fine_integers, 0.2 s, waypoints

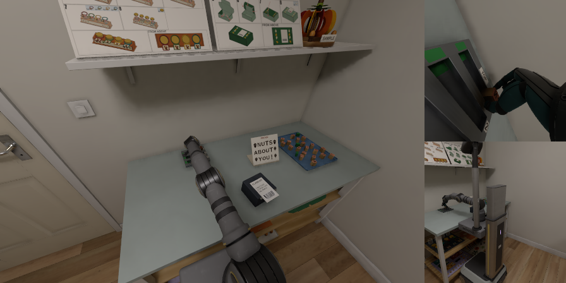R 754 -53 32, 12 -42 -90, 99 1 13, 16, tips 11 20 104, 12 60 106, 6 38 52. Base. Camera 21 128 677, 74 -28 -62, -36 -93 0
75402,-5254,3179,19512,19089,-3042,1600,1114,2020,10369,1210,5996,10564,580,3763,5237,0,0,0

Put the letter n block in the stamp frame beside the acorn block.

75401,-5297,5515,19509,19086,-3022,2009,1203,1669,10470,1210,6096,10564,578,3765,5228,4,27,0
